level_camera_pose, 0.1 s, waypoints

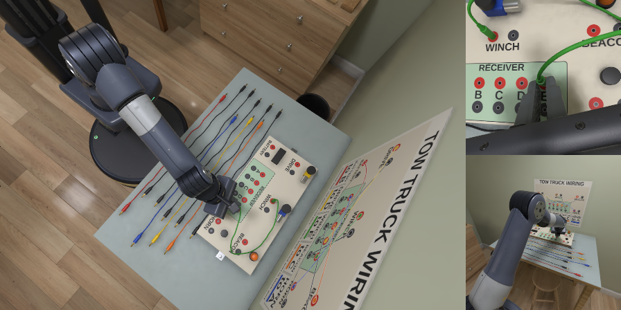R 63 772 81, 52 83 -20, -36 0 -93, 10. Base. Camera 831, 7 95 31, 100 -7 0
R516693270552583480464500407010 B500500500

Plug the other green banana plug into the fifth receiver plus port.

R516696270552583480464500407000
